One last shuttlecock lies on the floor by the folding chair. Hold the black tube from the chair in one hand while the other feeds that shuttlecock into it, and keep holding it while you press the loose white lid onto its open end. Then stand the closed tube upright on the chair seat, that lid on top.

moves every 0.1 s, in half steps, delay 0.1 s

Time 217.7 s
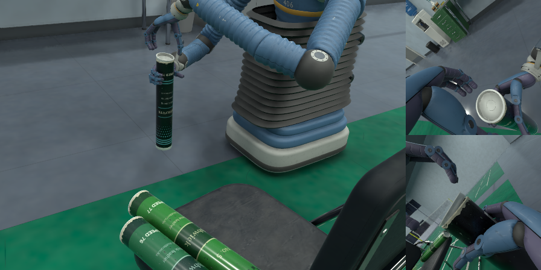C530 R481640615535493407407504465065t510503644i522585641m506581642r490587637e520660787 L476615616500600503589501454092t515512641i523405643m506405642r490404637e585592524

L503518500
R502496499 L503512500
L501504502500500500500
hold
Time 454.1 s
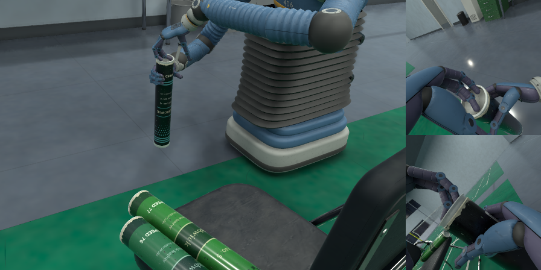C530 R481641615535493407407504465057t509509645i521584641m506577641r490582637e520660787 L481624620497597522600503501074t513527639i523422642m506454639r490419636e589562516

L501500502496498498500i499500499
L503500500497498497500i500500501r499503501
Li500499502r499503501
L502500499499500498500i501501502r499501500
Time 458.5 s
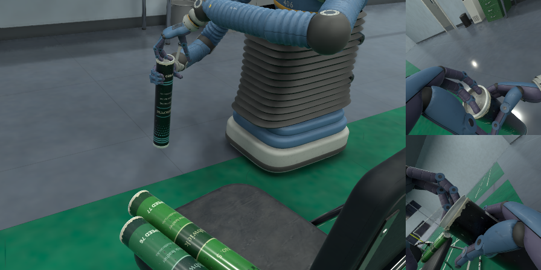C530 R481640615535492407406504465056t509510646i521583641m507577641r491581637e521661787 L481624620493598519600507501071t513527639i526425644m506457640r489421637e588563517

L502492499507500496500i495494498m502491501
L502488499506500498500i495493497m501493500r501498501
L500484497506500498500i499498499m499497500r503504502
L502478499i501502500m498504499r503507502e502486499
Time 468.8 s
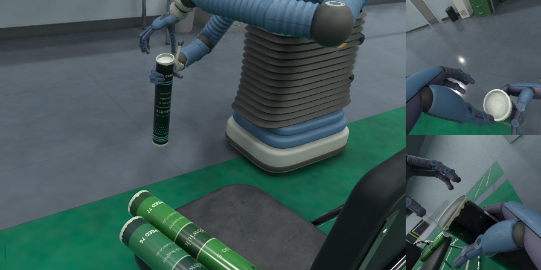C530 R481640615535494407407504465057t510509646i522583641m507577641r491581637e520660787 L476613611509597522599494487085t518483648i523389642m506376642r489396638e588558516

L498504491511560504500
L497506497511560504500t500498500e487540509
L498508501511560504500
L500510503511560504500
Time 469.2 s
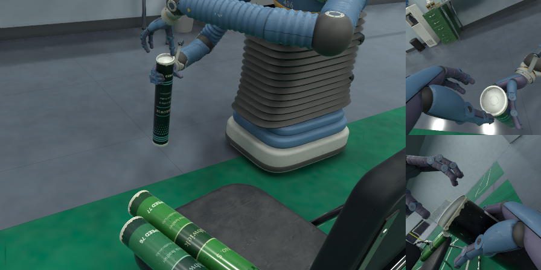C530 R481641615535494407407504465057t510509646i522583641m507577641r491581637e520660787 L476614609517596524583500445083t518480648i523389642m506376642r489396638e589564516

L500510506511560504500
L500510506510558505500e458544531
L500508506508554503500e455534531
L500504506507540502500e462524527
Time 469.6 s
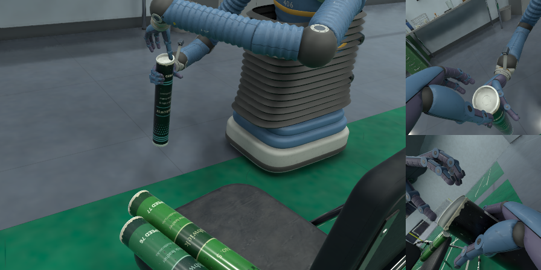C530 R481640614535494407407504465057t510509646i522583641m507577641r491581637e520660787 L476617610524594523552507415082t518480648i523389642m506376642r489396638e583574521

L501506504504526502500
Rt501520501i498480498m499498500r500495500 L501498502501514502500
hold
hold
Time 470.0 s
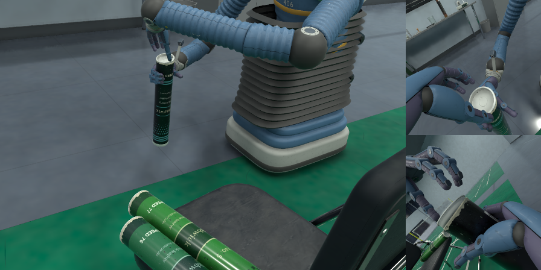C530 R481640615535494407407504465057t510509646i522584641m506577642r491581637e520660787 L476618611527594521536510407082t518480648i523389642m506376642r489396638e577577524

hold
L500498500
L501502502
L501506502
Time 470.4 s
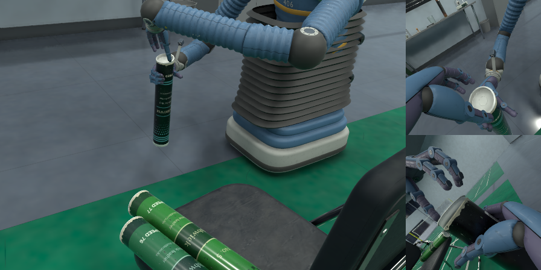C530 R481640615535494407407504465057t509509646i521584641m506577642r491581637e520660787 L476618611527594521537510407082t518480648i523389642m506376642r489396638e577577525

L503510503
L503510503
L503512503
L503510503
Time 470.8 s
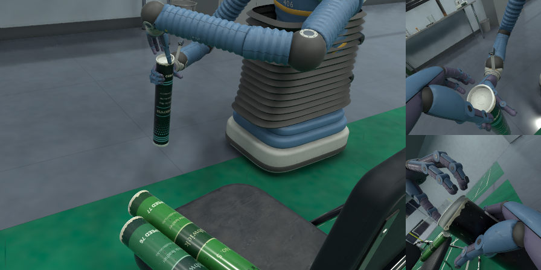C530 R481640615535494407407504465056t509509646i521584641m506577642r491581637e520660787 L476621611527594521537510407082t518480648i523389642m506376642r489396638e577579525

L501510504499500498500
L501506504
L501504502
hold
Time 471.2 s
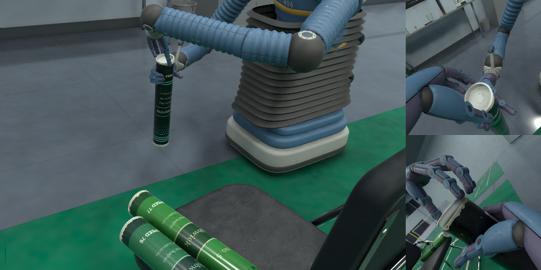C530 R481640615535494407407504465056t509509646i521584641m506577642r491581637e520660787 L476624612528594520537509407082t518480648i523389642m506376642r489396638e577580525

hold
hold
Lt500498500
hold
hold
Lt501498500
hold
hold
Lt500498500
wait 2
Lt500498500i500501500r500503500
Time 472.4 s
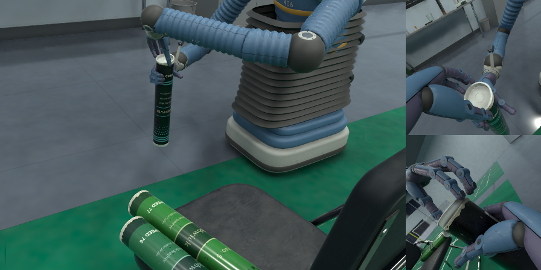C530 R481640615535494407407504465056t509509646i521584641m506577642r491581637e520660787 L476624612527594520537509407077t519475648i523389642m506376642r489396638e577580525

hold
Li500501500
Lt500498500i500501500
Li500501500
Li500502500
hold
Li501502500
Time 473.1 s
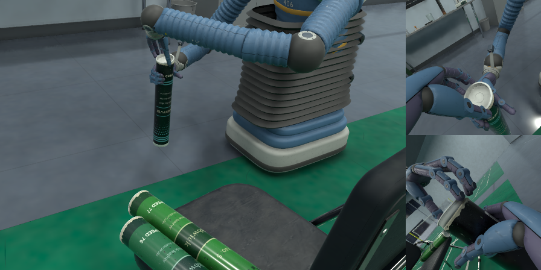C530 R481640615535494407407504465056t509509646i521584641m506577642r491581637e520660787 L476624612527594520537509407075t519473648i523391642m506376642r489399638e577580525

hold
Li501502500
Li500503500
Li499503501
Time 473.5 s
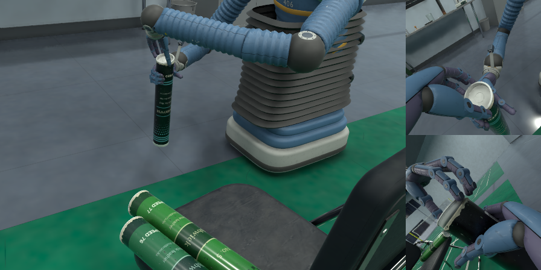C530 R481640615535494407407504465056t509509646i521584641m506577642r491581637e520660787 L476624612527594520537509407074t519473648i524392642m506376642r489399638e577580525

Li498504501r500503500
Li497503501
hold
Li499503501
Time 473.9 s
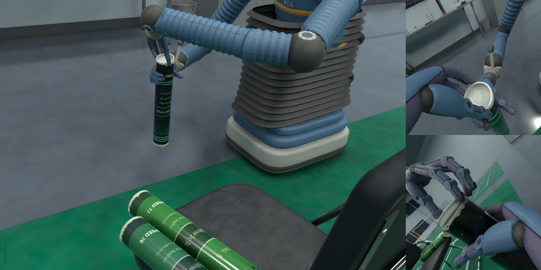C530 R481640615535494407407504465056t509509646i521584641m506577642r491581637e520660787 L476624612527594520537509407074t519474648i522392642m506376642r489402638e577580525

Rt501519500m501497499 Li501503501
Li503503501
hold
hold
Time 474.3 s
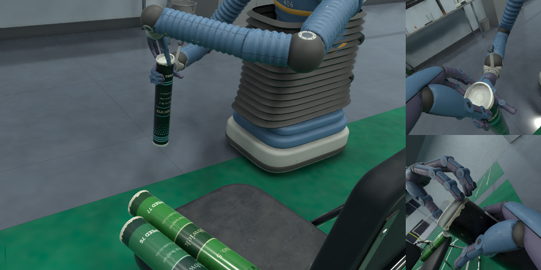C530 R481640615535494407407504464059t509507645i521584641m507577642r491581637e520660787 L476624612527594520537509407074t519474648i524392643m506376642r489402638e577580525

hold
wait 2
L503494500
L503490500
L502488499
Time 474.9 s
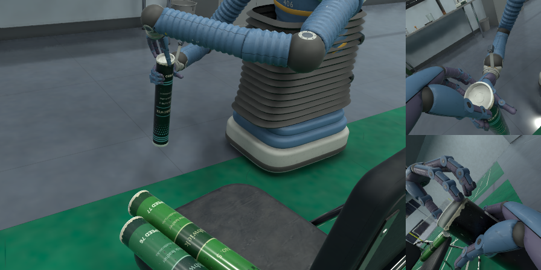C530 R481640615535494407407504465059t509506645i522584641m507577642r491581637e520660787 L476624612527594520537509407074t519474648i524392643m506376642r489402638e577580525

L502488499
L500488500
L501490502
L501492502
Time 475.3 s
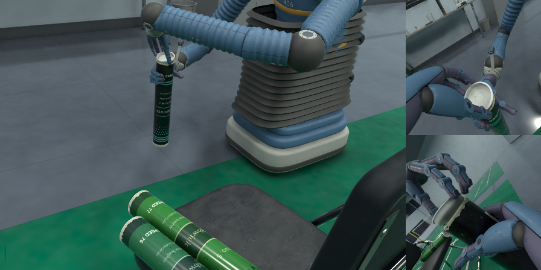C530 R481640615535494407407504465059t509507645i522584641m507577642r491581637e520660787 L476622611527594520537509407075t519474648i524393643m506376642r489402638e577580525

Rt503521501i500481498m500498499r499495500
L502496499
hold
hold
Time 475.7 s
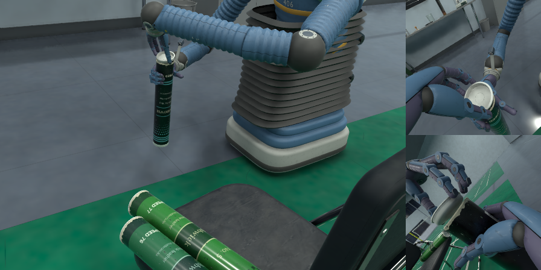C530 R481640615535494407407504465060t509506644i522584641m507577642r491581638e520660787 L476622611527594520537509407075t519474648i524393643m506376642r489402638e577579525

L501488502e497494500
L502480499
L499472498498498501500
L497468500
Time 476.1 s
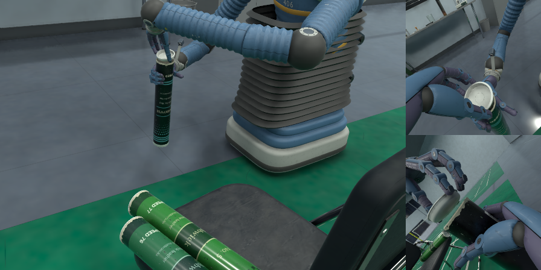C530 R481640615535494407407504465060t509506644i522584641m507577642r490581638e520660787 L476619611527594520537509407075t519474648i524393643m506376642r489402638e577578525

L491468505494496502500
L485474507490492503500
L481478511488490505500
L479482513488490505500
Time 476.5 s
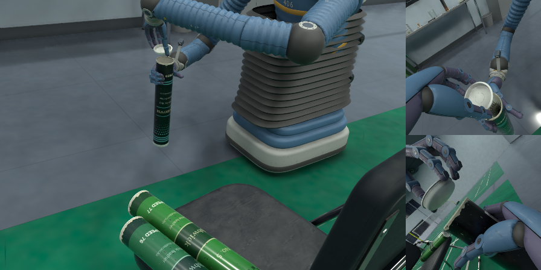C530 R481640615535494407407504465060t509506644i522584641m507577642r490581638e520660787 L473614612525595516541505409075t519474648i524393643m506376642r489402638e575574525

L478484511488492505500e478474508
L478484511487492506500
L478486511487490506500
L478488511488490505500
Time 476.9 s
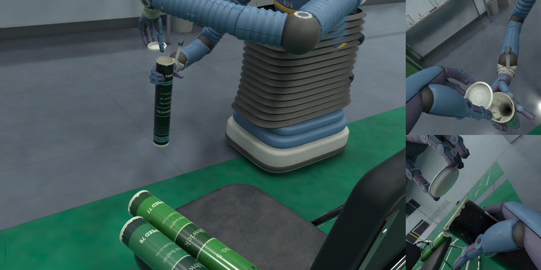C530 R481641615535494407407504465060t509506644i522584641m507577642r490581638e520660787 L468612614521597509547498412075t519474648i524393643m506376642r489402638e571568526

L479494510488490505500
L479498510488490505500
L481498511490492506500
L482498510490494506500
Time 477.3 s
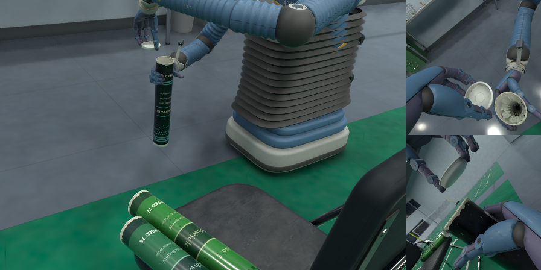C530 R481640615535494407407504465060t509506644i522584641m507577642r490581638e520660787 L463611616518598502553492416075t519474648i524393643m506376642r489402638e567563528

L490500506493494504500
L493498504494496502500
hold
Rt503522502i499481498r500495499
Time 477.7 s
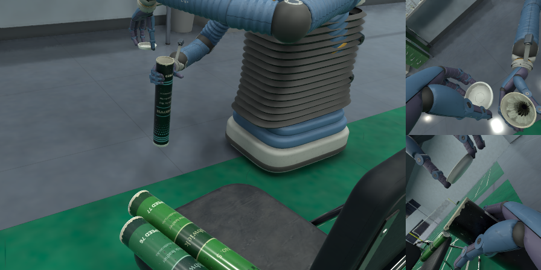C530 R481640615535494407407504465060t509506644i522584641m507577642r490581638e520660787 L460612617515599497556489418075t519474648i524393643m506376642r489402638e565561530

hold
hold
L500496500502500499500
hold
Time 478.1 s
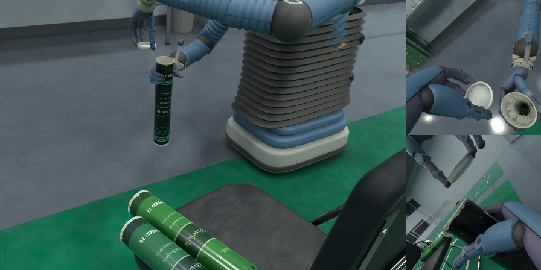C530 R481640615535494407407504465058t510507645i522584641m507577642r491581637e520660787 L460612617515599497556489418075t519474648i524393643m506376642r489402638e564560530

L499498498502500496500
L496498498502502493500
L496498498502502490500e483502514
L496496498502502490500
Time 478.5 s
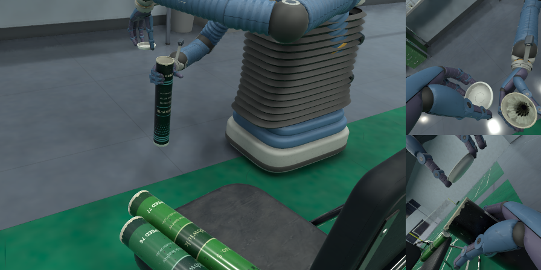C530 R481640615535494407407504465058t510507645i522584641m507577642r491581637e520660787 L459612617519598498555488418075t519474648i524393643m506376642r489402638e563561531

L496496498503502492500
Rt501522501i499480498m499497499r500495499 L496500498503500492500
L495500497502500490500
L495496497502502490500
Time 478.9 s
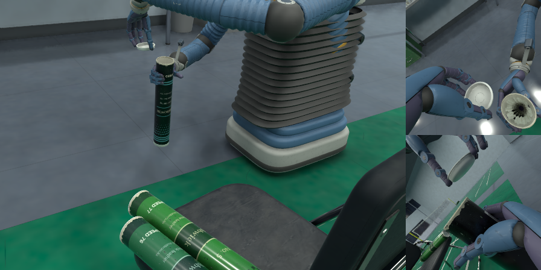C530 R481641615535494407407504465058t510507645i522584641m507577642r491581637e520660787 L458612616526597501554486417075t519474648i524393643m506376642r489402638e560561533

L496498498503502492500
L496498498503502492500
L496498498502502490500
L497498500502502490500
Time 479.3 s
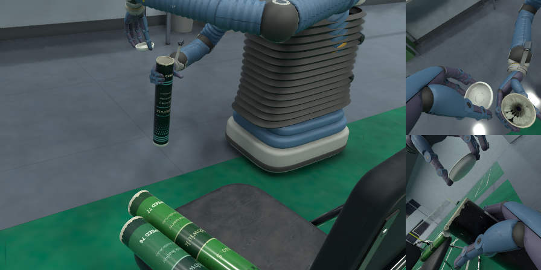C530 R481640615535494407407504465058t510507645i522584641m506577642r491581637e520660787 L457612616533594502551484416075t519474648i524393643m506376642r489402638e558562536

L497498500
L499498498500500497500
hold
L502496499502500499500
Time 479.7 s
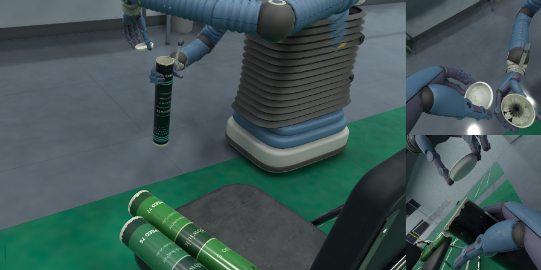C530 R481640615535494407407504465058t510507645i522584641m506577642r491581637e520660787 L457612616537593503550483415075t519474648i524393643m506376642r489402638e555563537

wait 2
Rt501518501i499482499m500498499
Rt501512501i499485500m501500500r500496500
Rt501508501i499487500m500501500r500497500
Rt501506501i500488500m500501500
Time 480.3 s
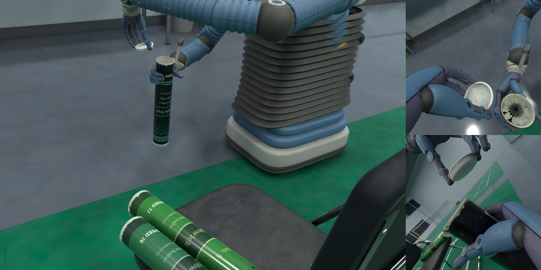C530 R481640615535494407407504465059t509507645i522584642m506578642r491581637e520660787 L457612616537593503550483415075t519474648i524393643m506376642r489402638e555563538

Rt502505500i500489499m500502500r500498500
Rt502504500i500491500
Ri499492500m499500500
Rt501505501i500493500r500499500
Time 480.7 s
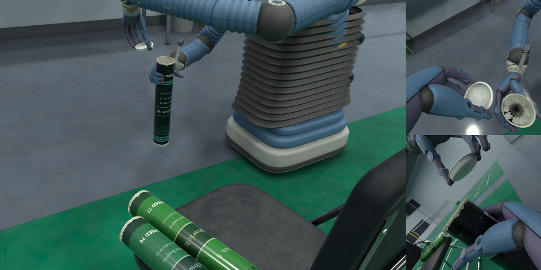C530 R481640615535494407407504465065t510501643i522584642m507580642r491581638e520660787 L457612616537593503550483415075t519474648i524393643m506376642r489402638e555563538

hold
Ri500493500
Rm500501500
hold
Rt500504501i499494500
Rt501503501r500500499
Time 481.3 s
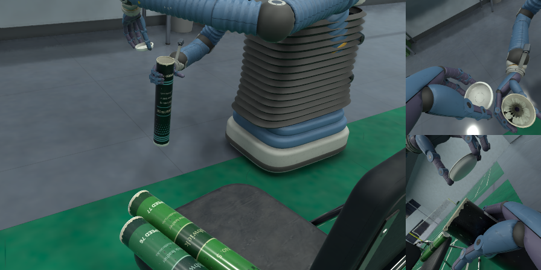C530 R481640615535494407407504465067t510501643i522584642m506580642r491581638e520660787 L457612616537593503550483415075t519474648i524393643m506376642r489402638e555563538

Rt501502500i500495500m500501500
Rt501502500
Rt500502500i500496500
Rr500501500
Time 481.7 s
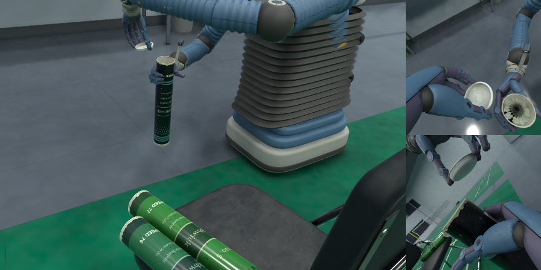C530 R481640615535494407407504465069t511498643i522584642m506581642r491581637e520660787 L457612616537593503550483415075t519474648i524393643m506376642r489402638e555563538

hold
Rt501503501
hold
hold
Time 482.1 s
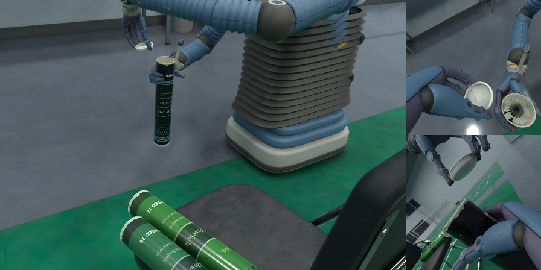C530 R481640615535494407407504465069t510498643i522584642m506581642r491582637e520660787 L457612616537593503550483415075t519474648i524393643m506376642r489402638e555563538

Rt500508502i500495500
Rt500509502i500494500m500499500
Rt500509502
hold
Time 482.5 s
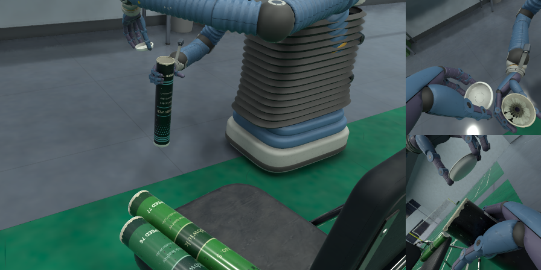C530 R481640615535494407407504465067t510501644i522584642m506581642r491582637e520660787 L457612616537593503550483415075t519474648i524393643m506376642r489402638e555563538

hold
Ri499493499
hold
hold
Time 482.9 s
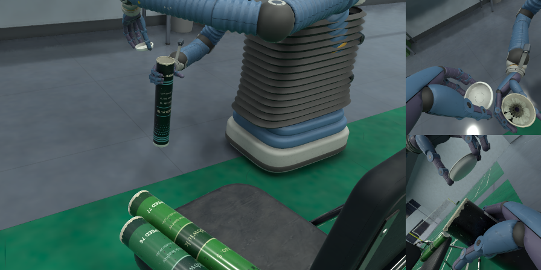C530 R481640615535494407407504465065t510502644i522584642m506580642r491582637e520660787 L457612616537593503550483415075t519474648i524393643m506376642r489402638e555563538

L507494499500502503500
L514490498501504504500
L523484496504506507500
L527482495505508512500e526502478
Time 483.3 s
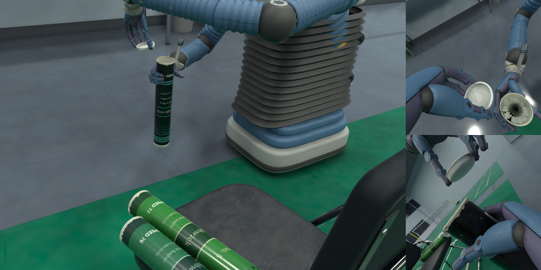C530 R481640615535494407407504465065t510502644i522584642m506580642r491582637e520660787 L458611616535594503549484414075t519474648i524393643m506376642r489402638e556563537

L530480492503508513500
L533482493505508512500
L536490493505508512500
L539500490503508510500
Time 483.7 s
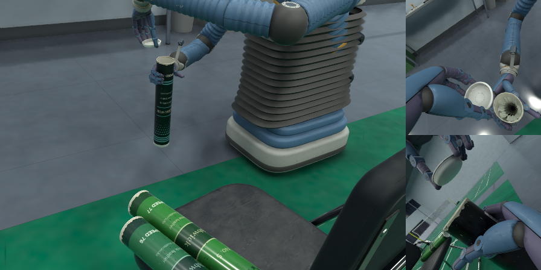C530 R481640615535494407407504465065t510502644i522584642m506580642r491582637e520660787 L464608614526596504544492411075t519474648i524393643m506376642r489402638e563563531

L540508492505508509500
L540518492505508509500
L538524492504506507500
L535522491504506507500
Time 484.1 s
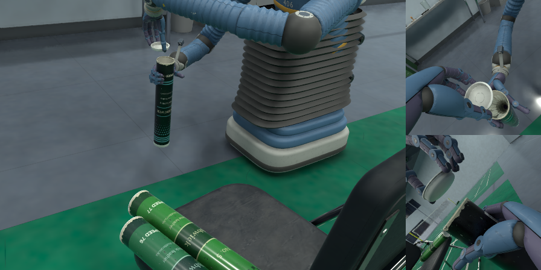C530 R481640615535494407407504465065t510502644i522584642m506580642r491582637e520660787 L472612613520598505540497408075t519474648i524393643m506376642r489402638e572567526

L529522494502504506500e526518488
L519522497e518516493
L510520499501502502500e504514499
L504520502
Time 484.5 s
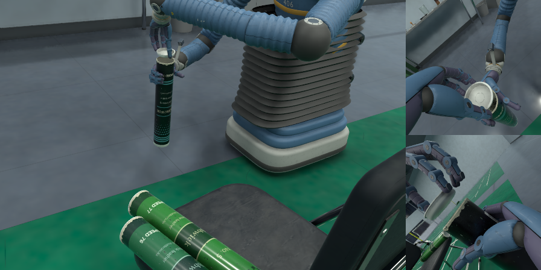C530 R481640615535494407407504465065t510502644i522584642m506580642r491582637e520660787 L477617612516598506538500407075t519474648i524393643m506376642r489402638e578570523

L501512502500500500500
L501504502
L501502502
hold
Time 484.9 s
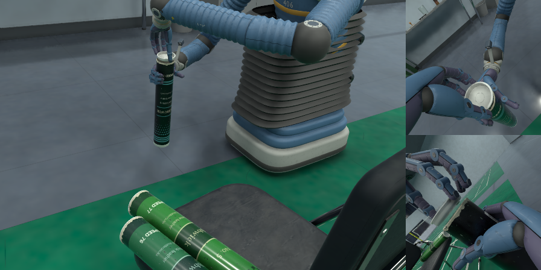C530 R481640615535494407407504465065t510502644i522584642m506580642r491582637e520660787 L477620612516598506537500407075t519474648i524393643m506376642r489402638e578572523

hold
Rt500507501r500499500
hold
hold
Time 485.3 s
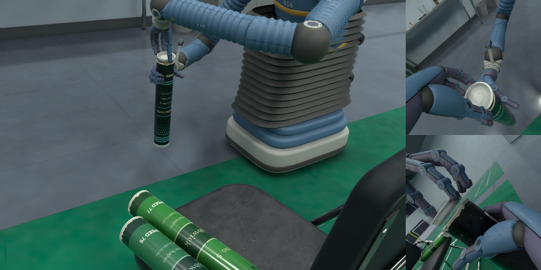C530 R481640615535494407407504465065t509502644i522584642m506580642r491582637e520660787 L477621612516598506537500407075t519474648i524393643m506376642r489402638e578572523

hold
L501500502500500503500
hold
L501500502
L500500503498500501500
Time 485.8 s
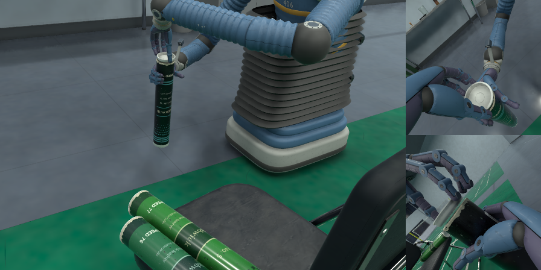C530 R481640615535494407407504465064t509503644i522584642m506580642r491582637e520660787 L477621612515599506537500407075t519474648i524393643m506376642r489402638e579573523

hold
L500498500
hold
hold
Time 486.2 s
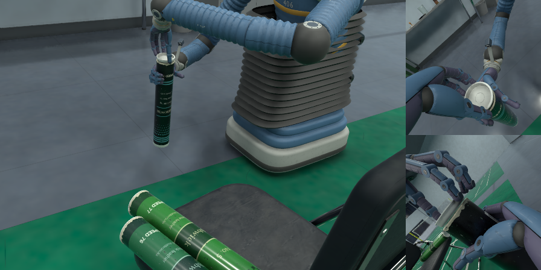C530 R481640615535494407407504465064t509503644i522584642m506580642r491582637e520660787 L477622612515599506537500407075t519474648i524393643m506376642r489402638e578573523

hold
L501498502501500502500
hold
L503500500
hold
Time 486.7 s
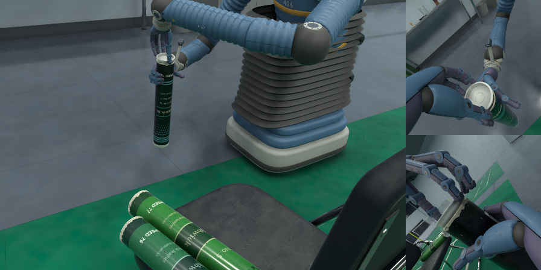C530 R481640615535494407407504465064t509503644i522584642m506580642r491582637e520660787 L477622612514599506537501407075t519474648i524393643m506376642r489402638e579573523

L501500502
L501500502
L501500502
L500500500
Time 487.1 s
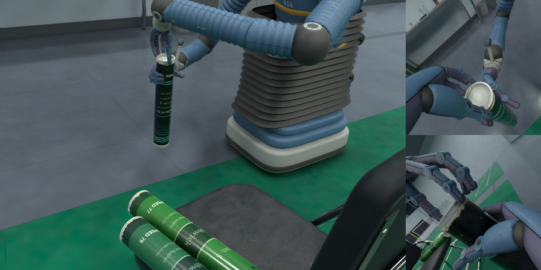C530 R481640615535494407407504465064t509503644i522584642m506580642r491582637e520660787 L477623612514599506537501407075t519474648i524393643m506376642r489402638e579574523

hold
L503498500
L503498500
hold
hold
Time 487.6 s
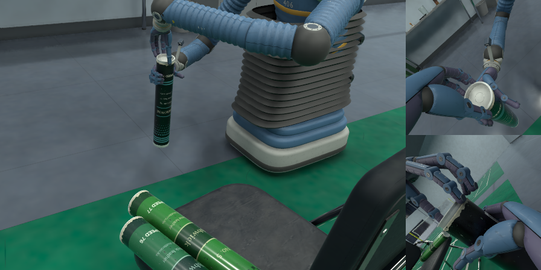C530 R481640615535494407407504465064t509503644i522584642m506580642r491582637e520660787 L477623612514599506537501407074t519474648i524393643m506376642r489402638e579574523

Rt502507501
L501494502
L501492502
L502492499
L502492499
L500492500
